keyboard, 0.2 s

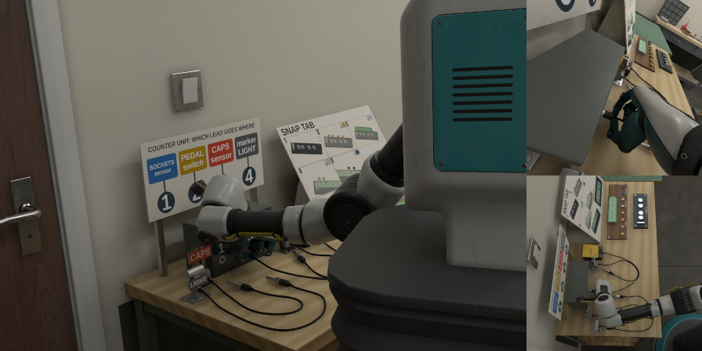R -66 517 1315, -16 97 18, 73 0 68, 0, tips 17 37 106, 20 54 108, 7 45 63, -10 43 56, -21 42 51. Base. Camera 540, -2 24 97, 100 7 0

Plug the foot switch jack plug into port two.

> d1 f2 s2
